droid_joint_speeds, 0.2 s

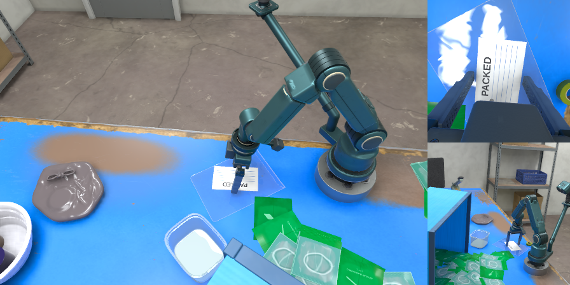R joints 23 27 121 -5 22 16, 248 -156 17, 14 -10 -99, -56 -83 0, 80. Camera 480 245 760, -25 -57 -79, -87 49 -7

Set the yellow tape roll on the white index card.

[0.00, -0.05, -0.02, 0.02, 0.07, -0.02, 0.00]
